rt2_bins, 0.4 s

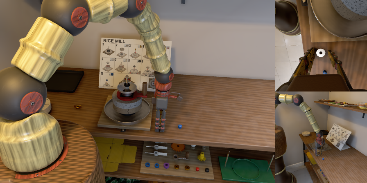R 459 -445 23, 0 1 -100, 98 -22 0, 52. Base. Camera -502 -225 840, 84 -9 -54, -11 -99 1

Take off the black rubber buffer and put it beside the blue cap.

0 128 128 142 128 128 128 154 128 128 128
